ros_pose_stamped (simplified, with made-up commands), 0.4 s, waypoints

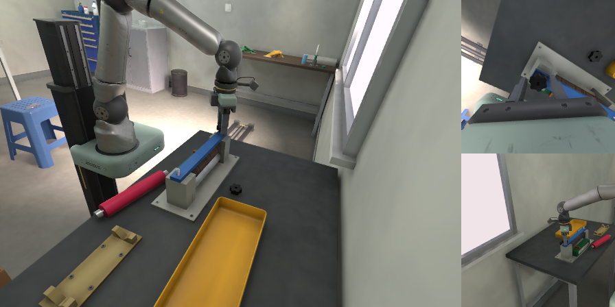R 479 37 930, 0 0 -100, 58 -82 0, 47. Camera 738 -616 1270, -27 80 -53, 92 37 10
pose: {position: {x: 0.4793, y: 0.0371, z: 0.9298}, orientation: {x: 0.953, y: 0.303, z: 0.000, w: 0.001}}
gripper: {position: 0.0469}

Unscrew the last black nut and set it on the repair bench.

pose: {position: {x: 0.4795, y: 0.0364, z: 0.9298}, orientation: {x: 0.953, y: 0.304, z: 0.002, w: 0.002}}
gripper: {position: 0.0069}
